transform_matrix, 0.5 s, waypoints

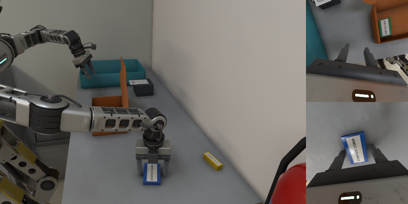R 596 -322 17, 0 0 -100, 97 -25 0, 76. L 408 290 177, 38 2 -92, -43 -88 -20, 45. Base. Camera 439 -877 562, 24 87 -43, 97 -25 3
right matrix: 0.251 0.968 0.002 0.596 0.968 -0.251 0.001 -0.322 0.001 0.002 -1.000 0.017; gripper: 0.076
left matrix: 0.817 -0.433 0.382 0.408 -0.477 -0.879 0.024 0.290 0.325 -0.202 -0.924 0.177; gripper: 0.045
base: 0.000 0.000 0.000

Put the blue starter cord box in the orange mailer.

right matrix: 0.251 0.968 0.004 0.596 0.968 -0.251 0.010 -0.321 0.011 0.002 -1.000 0.016; gripper: 0.067
